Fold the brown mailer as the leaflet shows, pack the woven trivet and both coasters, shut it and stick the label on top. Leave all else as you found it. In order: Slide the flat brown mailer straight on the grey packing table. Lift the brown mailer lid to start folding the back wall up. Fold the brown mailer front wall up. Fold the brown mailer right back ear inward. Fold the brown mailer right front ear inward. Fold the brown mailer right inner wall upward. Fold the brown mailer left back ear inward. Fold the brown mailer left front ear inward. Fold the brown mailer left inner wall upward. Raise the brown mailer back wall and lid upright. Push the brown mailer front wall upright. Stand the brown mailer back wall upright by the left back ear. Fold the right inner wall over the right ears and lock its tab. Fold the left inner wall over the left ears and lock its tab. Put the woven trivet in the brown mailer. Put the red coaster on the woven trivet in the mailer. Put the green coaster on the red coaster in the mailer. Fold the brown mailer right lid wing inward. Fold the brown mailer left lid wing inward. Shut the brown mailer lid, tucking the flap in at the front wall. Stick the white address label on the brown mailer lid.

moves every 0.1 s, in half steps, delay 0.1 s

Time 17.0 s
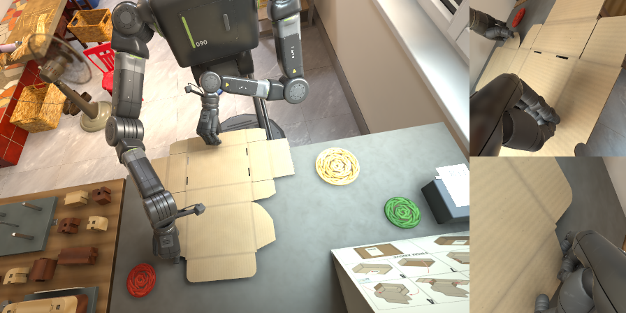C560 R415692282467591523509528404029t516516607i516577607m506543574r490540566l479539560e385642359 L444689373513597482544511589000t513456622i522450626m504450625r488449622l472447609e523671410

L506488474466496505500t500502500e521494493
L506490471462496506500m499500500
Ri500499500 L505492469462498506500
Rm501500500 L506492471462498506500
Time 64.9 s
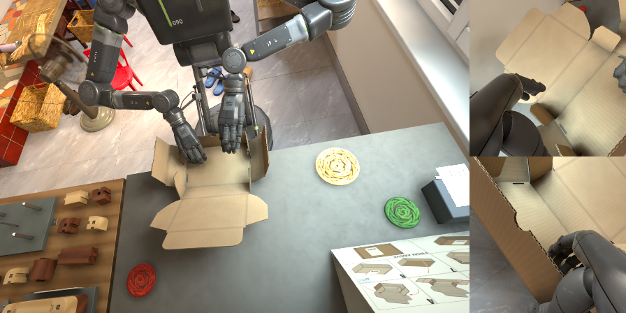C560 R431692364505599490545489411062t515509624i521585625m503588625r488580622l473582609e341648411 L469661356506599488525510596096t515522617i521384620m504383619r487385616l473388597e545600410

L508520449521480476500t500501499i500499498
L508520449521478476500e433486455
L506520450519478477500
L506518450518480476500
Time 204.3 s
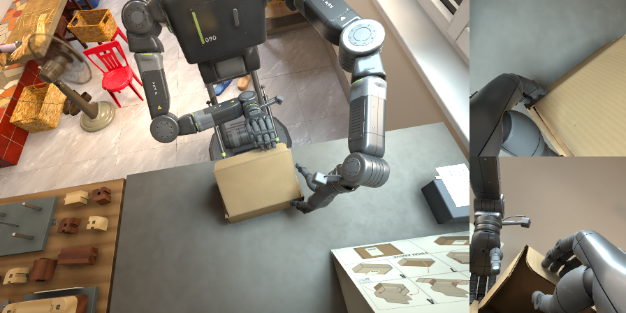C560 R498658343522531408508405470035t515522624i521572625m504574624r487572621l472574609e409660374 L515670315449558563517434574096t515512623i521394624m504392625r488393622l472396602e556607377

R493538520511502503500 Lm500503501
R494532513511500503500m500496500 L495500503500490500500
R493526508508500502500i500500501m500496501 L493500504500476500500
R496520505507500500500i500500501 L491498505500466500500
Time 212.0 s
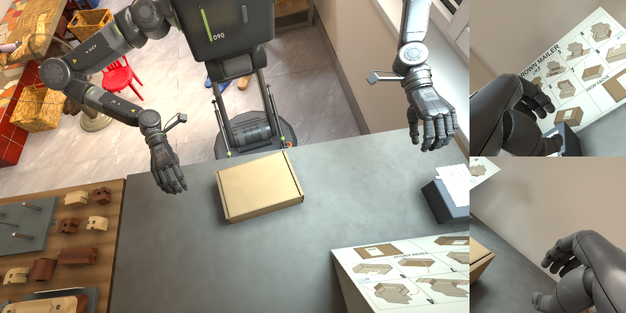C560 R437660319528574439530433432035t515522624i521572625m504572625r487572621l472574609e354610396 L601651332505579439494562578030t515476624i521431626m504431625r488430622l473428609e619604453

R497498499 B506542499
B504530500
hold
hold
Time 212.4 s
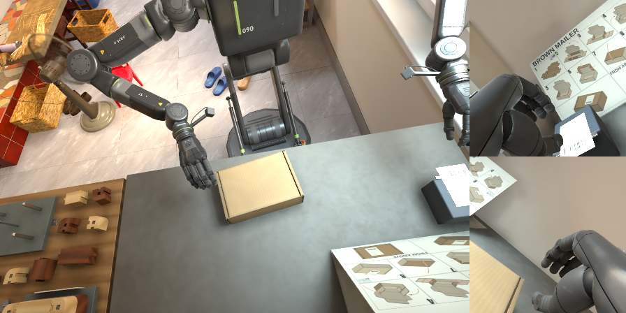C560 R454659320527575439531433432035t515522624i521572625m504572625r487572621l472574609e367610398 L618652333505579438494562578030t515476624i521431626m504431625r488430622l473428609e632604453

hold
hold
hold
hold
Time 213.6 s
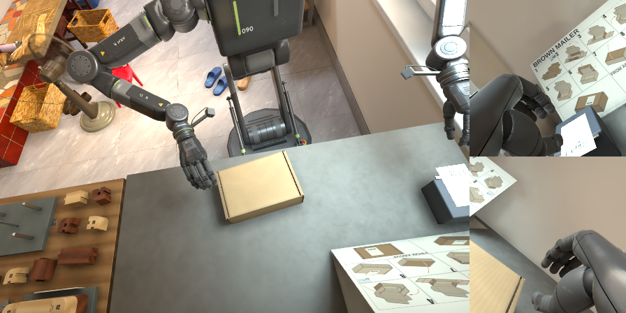C560 R453659320527574439531433432035t515522624i521572625m504572625r487572621l472574609e366610398 L617653333506577437494564577028t515475624i521432626m504431625r488431622l473429609e631606453

L512572500478498499500t501493499i500504499m500502500
L511578496476498498500t500502500i500499500
L511574491476500498500
L508564482478500499500
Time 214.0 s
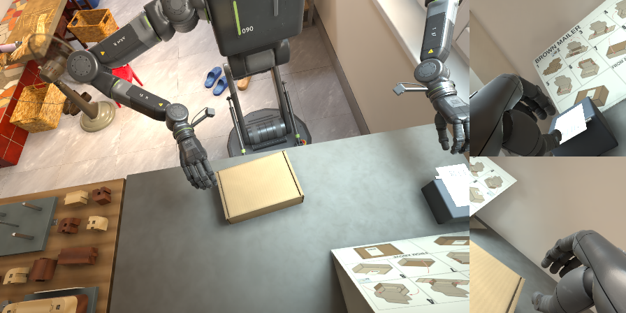C560 R453659320527575439531433432035t515522624i521572625m504572625r487572621l472574609e366610398 L620667332507567426494574567021t516470624i521435625m504433625r488433622l473431609e629617449

L505538469484500500500
L504516459488500500500
L505502456493500500500
L502500464495500499500t500497500i500504500m500504500r500504500l500504500
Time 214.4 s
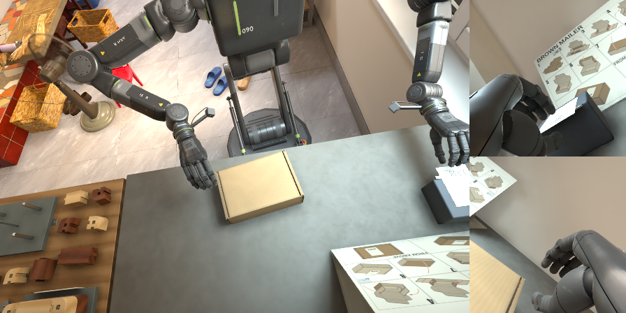C560 R453659320527575439531433432035t515522624i521572625m504572625r487572621l472574609e366610398 L621674325507559419495581559025t515473624i521433625m504434625r488433622l473431609e626625442

L502498480m500505500r500505500l500505500
L500500496i500504500r500505500l500505500
L500502504t500497500i500505500m500505500r500505500l500505500
L499502505t500497500m499505500r500505500l500505500
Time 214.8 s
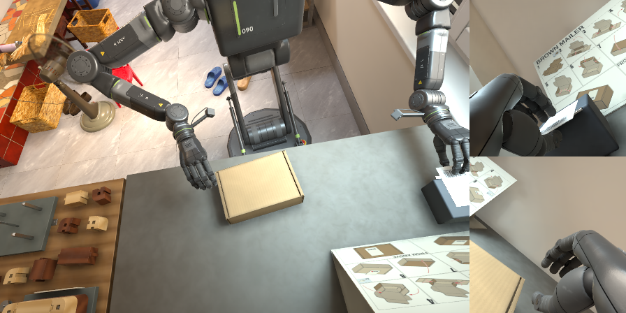C560 R453659320527575439531433432035t515522624i521572625m504572625r487572621l472574609e366610398 L622675322507557418495582557018t515471624i521437625m505438625r488437622l472435609e625627440

L500502507i500505500m499505500r500505500l500505500
Lt500497501i500505500m500505500r500505500l500505500
Lt500497501i500505500m500505500r500505500l500505500
Lt500496500i500505500m500505500r500505500l500505500
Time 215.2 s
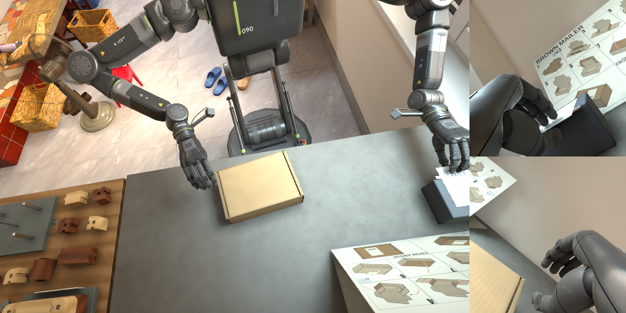C560 R453659320527575439531433432035t515522624i521572625m504572625r487572621l472574609e366610398 L622675323507558419495582557009t515467624i521443625m504444625r488444622l472442609e625627441

Lt499494500i500505500m500505500r500504500l500505500
Lt499494500i500504500m500500499r500503500
Lt500497500i500501500m500502499r500502500
Lt500493497i499504498m500504498r500505500l500504500
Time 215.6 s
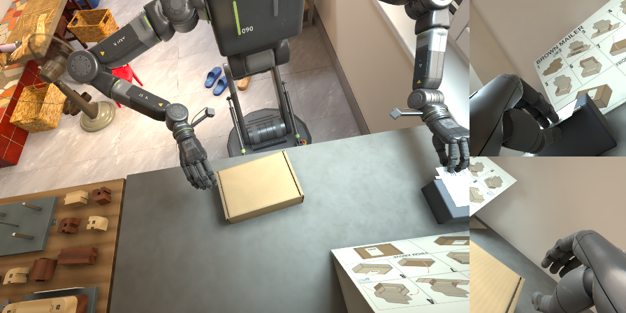C560 R453659320527574439531433432035t515522624i521572625m504572625r487572621l472574609e366610398 L621675323507557418495582557004t515465626i521447626m504446626r488449622l472447609e625627441

Lt501491496i499506497
L501490497t501490496r500502499
L501478497i500503499r500502499
L501468497t501490497i500504499m501503499r501503499
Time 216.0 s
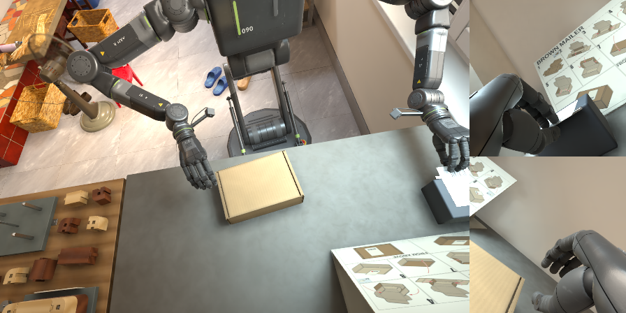C560 R452659320527574439531433432035t515522624i521572625m504572625r487572621l472574609e366610398 L621674323507557418495582557000t515463624i521449625m503448625r487451622l472451609e626626441

L500462496r501503499
L500460493t500491498i499506498m501503499r501503499
L499458491t500490497i499507497m500504498
L501458490i499508497m500505498
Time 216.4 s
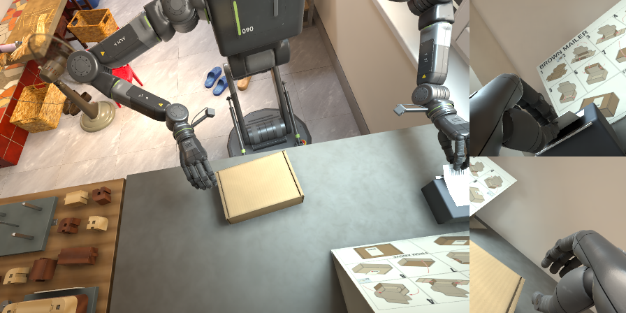C560 R453660320527575439531433432035t515522624i521572625m504572625r487572621l472574609e366610398 L622667321507558419495582557000t515460624i521449625m504449626r488454621l472451609e627623442

L500462488t501489496i500509496
L501460486
L501454486i499509497
L500446484
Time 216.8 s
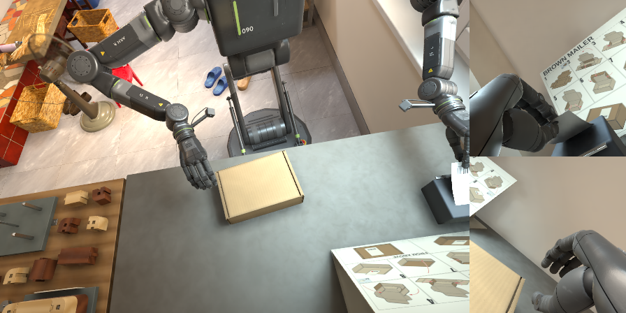C560 R453659320527575439531433432035t515522624i521572625m504572625r487572621l472574609e366610398 L622659319507558419495582557000t516460624i522449625m504449626r488454621l472451609e628621442

L500438484
L500432484
L495434487
L467450491
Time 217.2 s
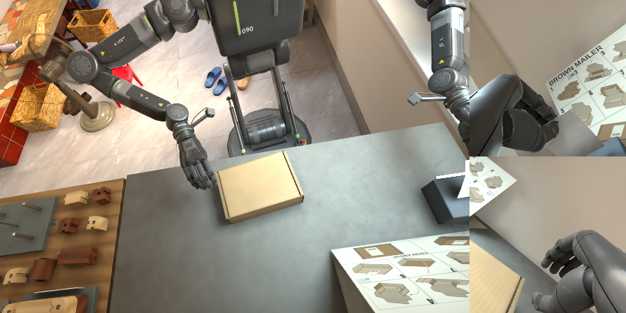C560 R453659320527574439531433432035t515522624i521572625m504572625r487572621l472574609e366610398 L622647315507558419495582557000t515460624i520449626m504449626r488454621l472451609e629617442

L434470494500498500500
L404492497500496500500
L389502499500494500500e492506466
L380504500500494500500e488512454
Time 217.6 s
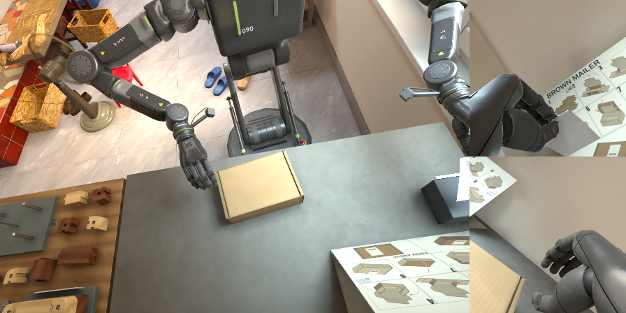C560 R453659320527575439531433432035t515522624i521572625m504572625r487572621l472574609e366610398 L608642314508557419494582557000t515460624i520449626m504449626r488454621l472451609e628617438

L382504499500494500500
L382506499500496500500
L382504499500496500500
L384504499500496500500e462536434
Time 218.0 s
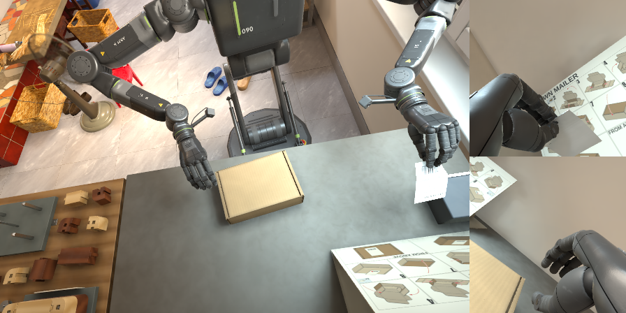C560 R453660320527575439531433432035t515522624i521572625m504572625r487572621l472574609e366610398 L585643314512557419492582557000t515460624i520449626m504449626r488454621l472451609e624622427

L383504500500496500500e454536427
L383502500500496500500e446538425
L382502499500494500500e436542424
L384504499e428542426
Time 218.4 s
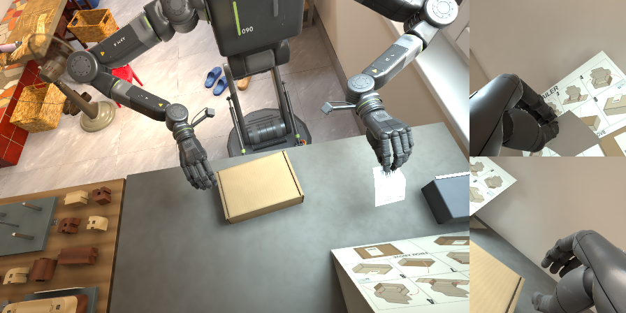C560 R452660320527575439531433432035t515522624i521572625m504572625r487572621l472574609e366610398 L561644314514558419490582557000t515460624i520449626m504449626r488454621l472451609e613630413

L390504501500496500500e423540434
L411504502500496500500e433532448
L436500502e449520463
L468500500
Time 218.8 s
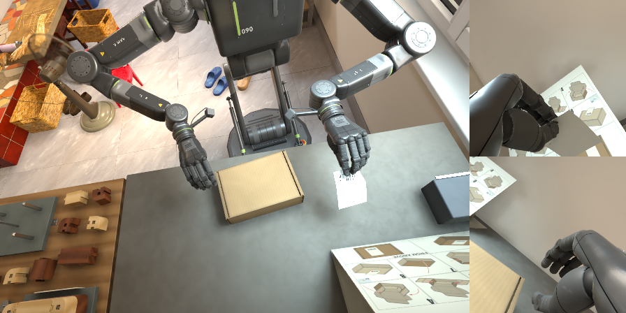C560 R452660320527574439531433432035t515522624i521572625m504572625r487572621l472574609e366610398 L541645314517558420488582556000t515460624i520449626m504449626r488454621l472451609e600637402

hold
hold
hold
Lt500490496i500509496
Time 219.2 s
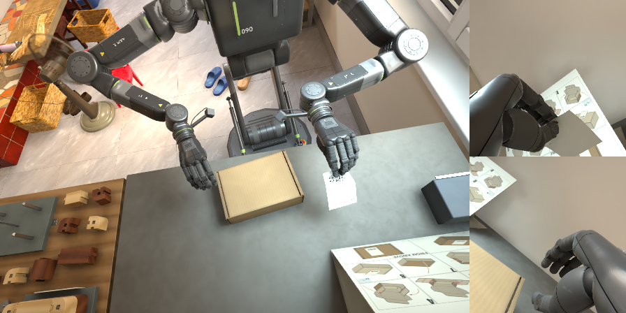C560 R452660320527575439531433432035t515522624i521572625m504572625r487572621l472574609e366610398 L538645313517558420488582556000t515460624i520449626m504449626r488454621l472451609e599637401

hold
hold
L502498503
hold
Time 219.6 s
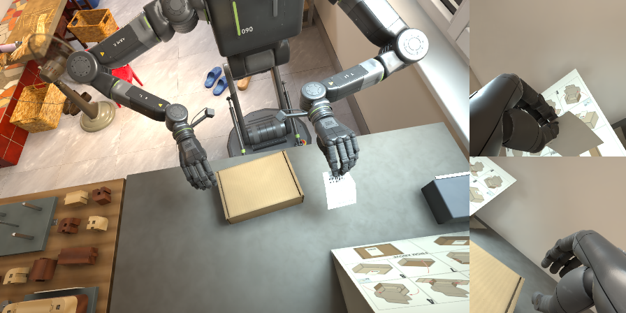C560 R452660320527574439531433432035t515522624i521572625m504572625r487572621l472574609e366610398 L538645313517558420488582556000t515461624i521450625m504449626r488454621l472451609e599637401

L504498502
hold
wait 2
B499498500
B497492501
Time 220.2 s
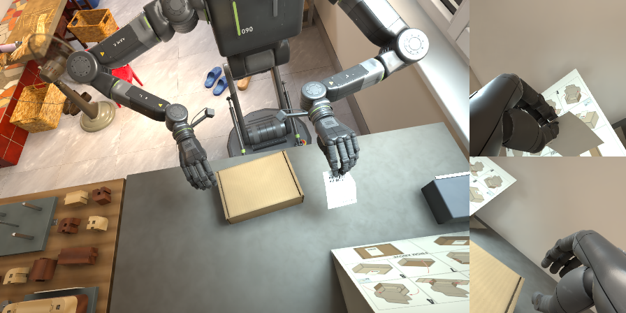C560 R452660320527575439531433432035t515522624i521572625m504572625r487572621l472574609e366610398 L538645313517558420488582556000t515461624i521450625m504449626r488454621l472451609e599637401

B492481502
B488468503
L490496503499498498500 B483457504
B480448505
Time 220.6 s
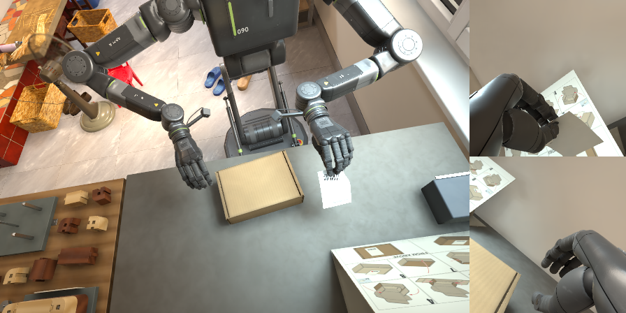C560 R445659321527575439531433432035t515522624i521572625m504572625r487572621l472574609e355610399 L531645315517558420487582556000t515461624i521450625m504449626r488454621l472451609e587637404

B478443506
B477439507
B476438507
L501498502 B477441506
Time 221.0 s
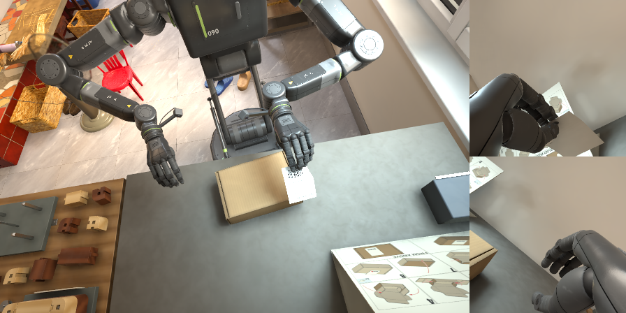C560 R421660324529575440532433433035t515522624i521572625m504572625r487572621l472574609e330610400 L507645320520557420487582556000t515461624i521450625m504449626r488454621l472451609e562637409

B478445505
B481452505
B485460504
B489470503
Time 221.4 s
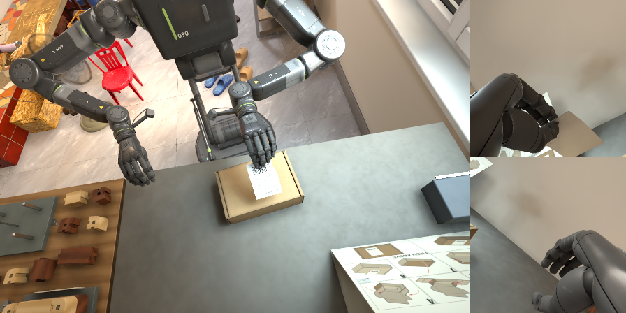C560 R399660327530574440533433433035t515522624i521572625m504572625r487572621l472574609e309610401 L485645324521557421486582555000t515461624i521450625m504449626r488454621l472451609e541637414

B493482502
hold
hold
hold
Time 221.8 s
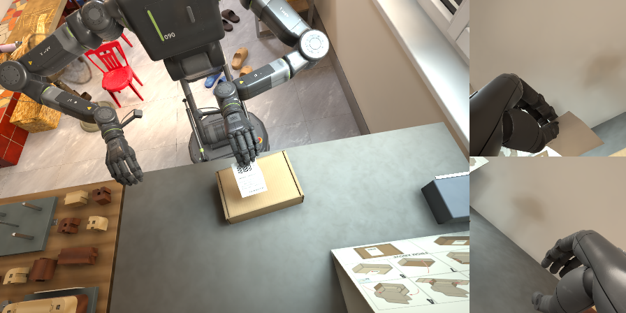C560 R393660328530574440533433434035t515522624i521572625m504572625r487572621l472574609e305610401 L479645325521557421486582555000t515461624i521450625m504449626r488454621l472451609e537637415

Lt501490497
hold
hold
hold
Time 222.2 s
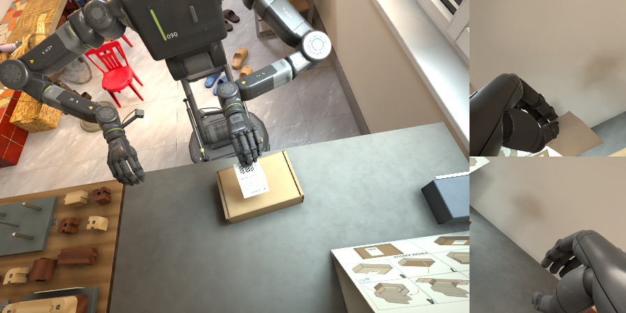C560 R394660327530575440533433433035t515522624i521572625m504572625r487572621l472574609e304610402 L480645325521557421485582556000t515461624i521450625m504449626r488454621l472451609e536637415

hold
hold
L500514500
L496530498500502500500
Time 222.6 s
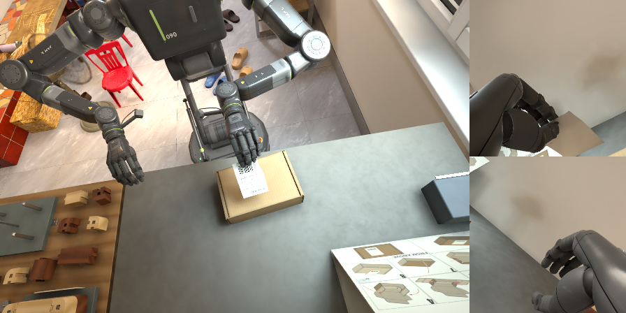C560 R394660328530575440534433433035t515522624i521572625m504572625r487572621l472574609e304610402 L480645325521557421485582555000t515461624i521450625m504449626r488454621l472451609e536638415

L496544498
L498546497
R501498502 L498544504e492516507
L495538512501502502500e497512506
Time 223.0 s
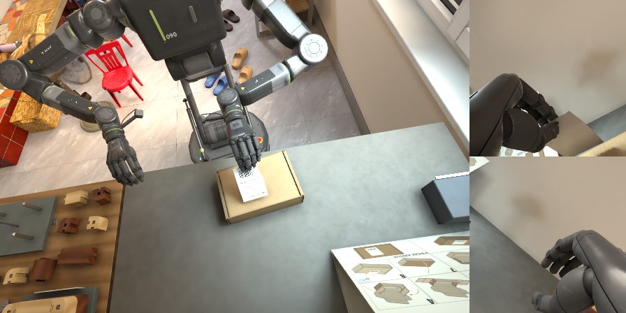C560 R394660328530575440534433433035t515522624i521572625m504572625r487572621l472574609e304610402 L479654324521557421486582556000t515461624i521450625m504449626r488454621l472451609e534641416

L496532521e499512510
L494530526504500502500
L496526525505500501500
L495530524508500502500
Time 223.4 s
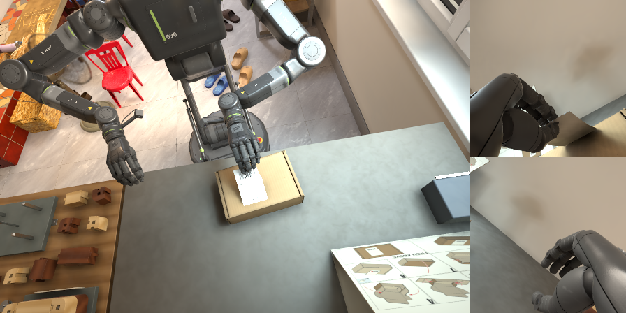C560 R393660328530575440534433433035t515522624i521572625m504572625r487572621l472574609e304610402 L478660327520558421486581557000t515461624i521450625m504449626r488454621l472451609e534643418

L498530520511500503500
L497532515514500504500t501492498i499506498m500503499
L501530509519500505500t500497499i500502499m500501499
L502524503524500505500t500501500i500499500m500499500r500499500l500499500e501492495
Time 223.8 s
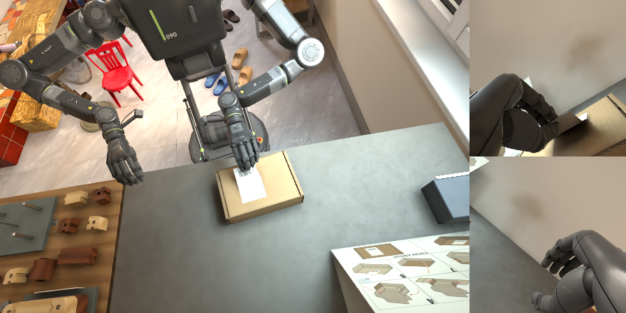C560 R393660328530574440533433433035t515522624i521572625m504572625r487572621l472574609e304610402 L476667332518565427484576563000t515461624i521450625m504449626r488454621l472451609e534646420

L503514498525500507500t500502500m500499500r500499500l500498500e505484488
L504502491525500507500t500502500i500498500m500498500r500498500l500497500
L505498488525500507500t500503500i500497500m500497500r500498499l500497500
L505494488524500505500t500506500i500492500m500492500r500493500l500493500
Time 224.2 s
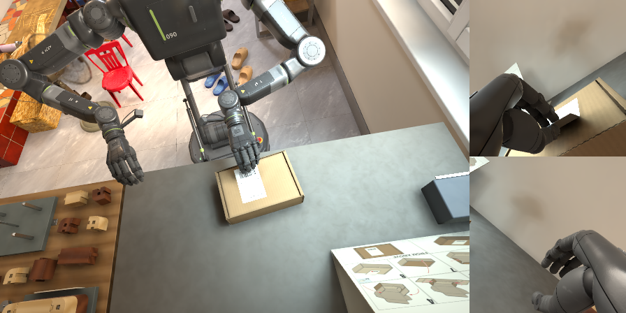C560 R393660328530575440533433433035t515522624i521572625m504572625r487572621l472574609e304610402 L477670331515578439481563575000t516464624i521449625m504448626r488451622l472448609e534643418

L506494490524500505500t500513500i500487500m500486500r500484501l500484500
L505494488525500507500t499518500i500485501m500486500r500483501l500483500
L505494488525500507500t499517499i500489500r500489500l500488500
L503494489525500507500t499512499m500495500r500492499l500493500
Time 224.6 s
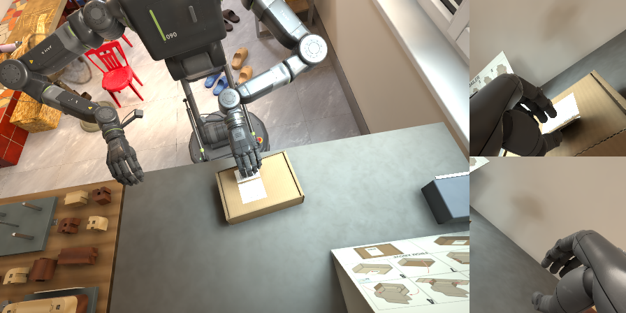C560 R393660328530575440533433433035t515522624i521572625m504572625r487572621l472574609e304610402 L477670329512588453479548585028t515477624i521434626m504434626r488436622l472433609e534639414

L504496491525500507500t500507499
L505498493527500507500t500503500r500497500e497474479
L503500494530500508500t500500501
L503500494532500507500t500498501
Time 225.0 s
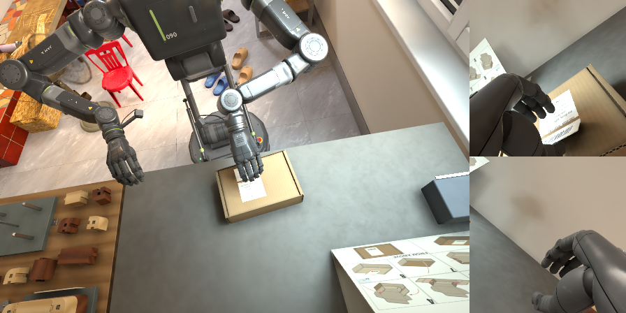C560 R394660327530574440533433433035t515522624i521572625m504572625r487572621l472574609e304610402 L477670328507595470477531592040t515486623i521431625m504431626r488430621l472428609e534635410

L501502495534500508500t500496501
L501502495534500508500t500495500
L501504495533500509500t500494500
L503504494533500509500t500494500
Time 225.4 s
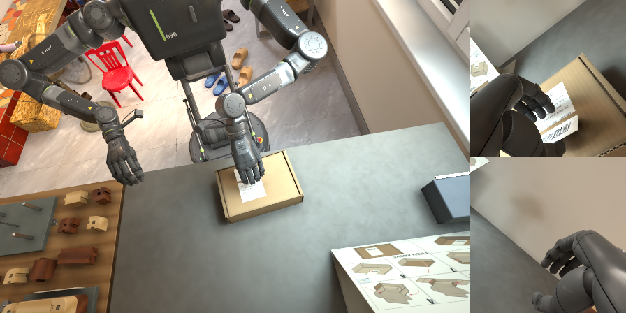C560 R394660328530575440533433433035t515522624i521572625m504572625r487572621l472574609e304610402 L477671327502600493476507597037t514483624i521431625m504431626r488430622l472428609e531631406

L503504494533500509500t501495500
L501504495532500507500t501501500i500494500m500495500r500494500l500495500
L502504499524500505500t501505500i500493500m500494500r500493500l500493500
L502500499515500503500t501506500
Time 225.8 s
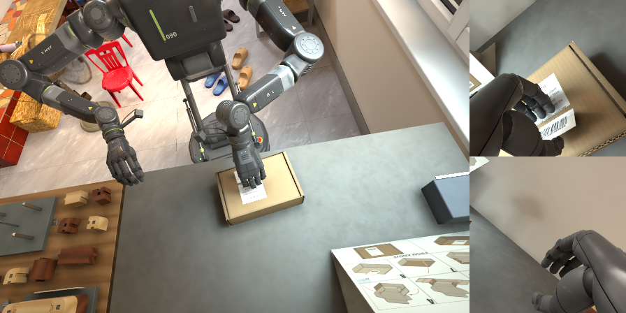C560 R394660328530575440534433433035t515522624i521572625m504572625r487572621l472574609e304610402 L477673327496599515476484596037t515480624i521429625m504428626r488428622l472426609e526629401

L500498504t501506500m500496500
L500498507503500501500t500508500i499495501m500496500
L499498510t500508500i499489501m500490500r500494500l500494500
L501500511t500504500i499489500
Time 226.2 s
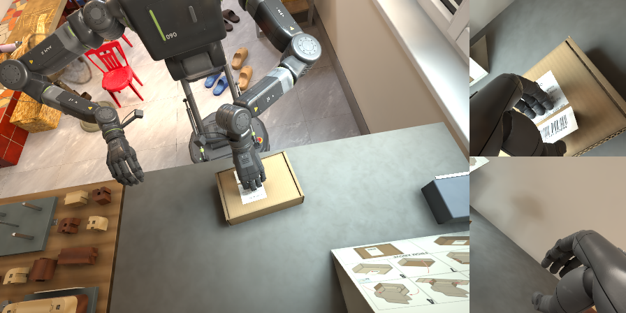C560 R394660328530575440534433433035t515522624i521572625m504572625r487572621l472574609e304610402 L477672327495598520476479595048t515487624i521424625m504423625r488423622l472421609e526628401

L501500511t500501500i500489500m500495500e506496503
L502500508i500490500r500497500l500498500
L501500509t500505500i500486499m500494500r500493500l500494499
L501502509t500506500i500486499r500493500l500493499
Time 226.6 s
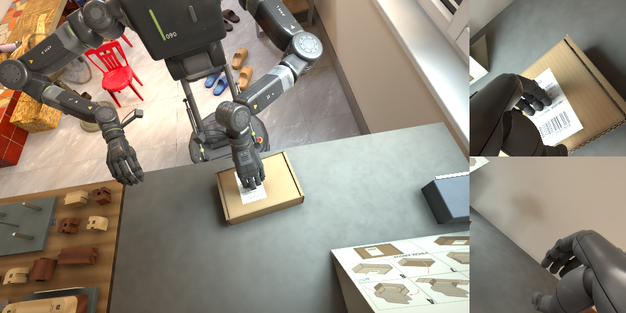C560 R394660328530574440534433433035t515522624i521572625m504572625r487572621l472574609e304610402 L476672329495598520476480595058t515489624i521416625m504417625r488417622l472415609e527628401

L501502509i500487499r500494500
L501502509
L501502511i501494499
L502502508
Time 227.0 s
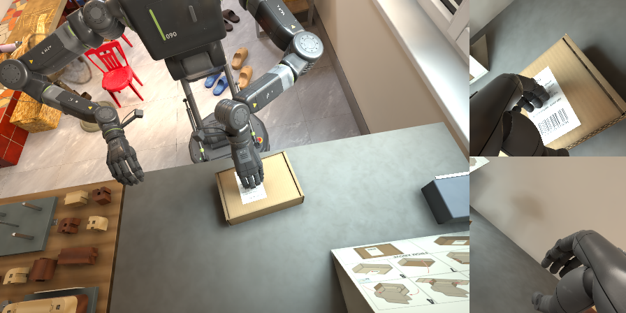C560 R394660328530574440534433433035t515522624i521572625m504572625r487572621l472574609e304610402 L476671330495598520477480595072t515495624i520405625m504411625r488410622l472408608e527628402

L503502505i501499500
Li500502500
Li500503501
Li500505501
Li500506501
R511500503t500496500i500504500m500504500r500504500l500504500 Li500507501
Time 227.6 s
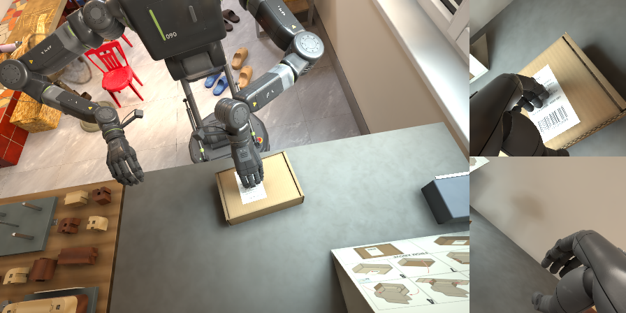C560 R394660328530575440533433433035t515522624i521572625m504572625r487572621l472574609e304610402 L476671331495598520476480595072t515496624i521405625m504411625r488410622l472408608e528628402

R528502505502498499500 Li500506500
R554508510503496498500 Li500505500
R580514514504494495500 Li500504500
R600520519506492494500
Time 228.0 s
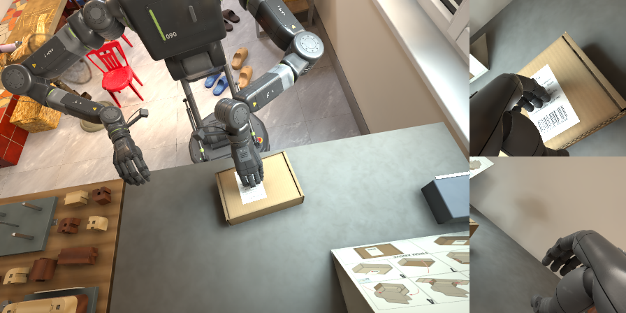C560 R403662329533575443534434433042t515518624i521576625m504576625r487576621l473578609e309615396 L476671331495598520476480595070t515496624i521411625m504411625r488410622l472408608e528628402

R608522519508492493500e559554438
R612520519508492493500
R614520518508492493500 Lm500499500
R612520519506492494500 L502494499500498500500
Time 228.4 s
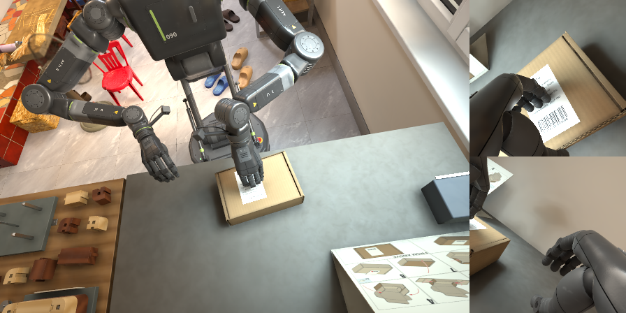C560 R425666333539576449535436431042t515518624i521576625m504576625r487576621l473578609e322627384 L476671331495598520476480595069t515496624i521412625m504411625r488410622l472408608e528628402

R610522520506492494500e584550454 L504486491497496499500
R606522520506492494500e585544458 L506480478495496499500
R596522514506494494500e578538467 L509482467495498499500i500499500
R571526503505496497500 L510492462i500498500
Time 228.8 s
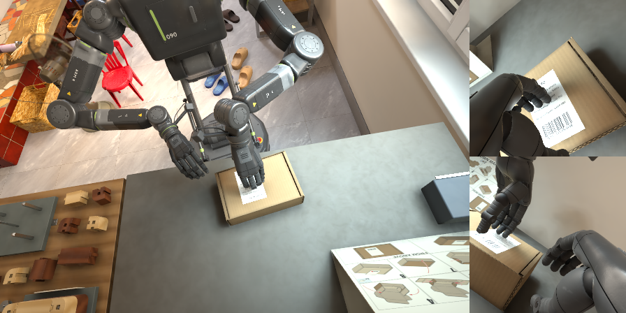C560 R447672336545577454536438430042t515518624i521576625m504576625r487576621l473578609e338636376 L477669327496598517474482595069t515496624i521413625m504410625r488410622l472408608e526627400

R543528487503498498500 L510498462
R519530480 L509508472
R504530486 L504514486
R500520496 L499516505
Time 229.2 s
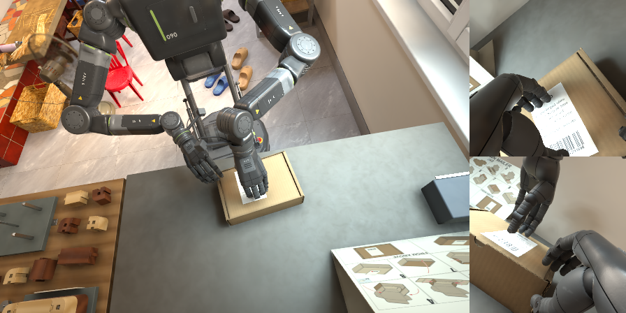C560 R453677333546577456536438430043t515518624i521576625m504576625r487576621l473578609e344640375 L479671321496598517474482595070t515496624i521411625m504410625r488410622l472408608e524626399

R498512501 L494510522
L492504534
Rm500497501 L492504542
Rm500496501 L491502544
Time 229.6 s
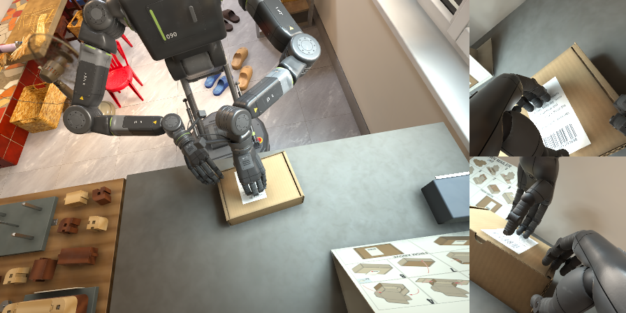C560 R453678333546576455536438431044t515518624i521576625m504579625r487576621l473578609e344641376 L477672326496599516474483595071t515496624i521410625m504410625r488410622l472408608e526628401

Rm500495501 L489502545e518504515
L489502545i499502500
Rm500495500 L491502544
Rm500495500 L490502543
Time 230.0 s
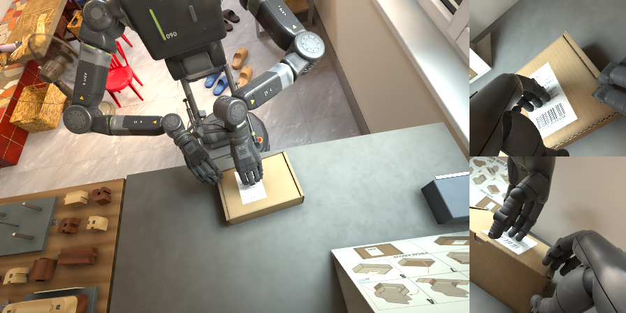C560 R453678333546576455536437431044t515518624i521576625m504578625r487576621l473578609e344641376 L475672335496599516474483595070t515496624i521410625m504410625r488410622l472408608e529629404

Rm500494500 L488502544
L490502543
L491502540i501500500m500502500
Rm500493500 L493496532
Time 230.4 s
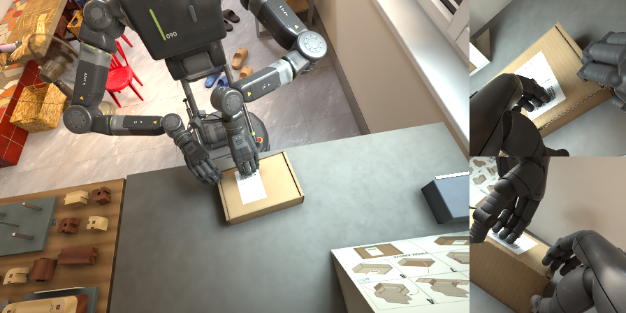C560 R453678333546576455536437431043t515518624i521576625m504578625r487576621l473578609e344641376 L473672343496599516474483595070t515496624i521411625m504409625r488410622l472408608e531631406

L496482521m500502501
R499502505 L499468510
R497488511 L500460504
R488470516m500492499e483480494 L500460504m500499500
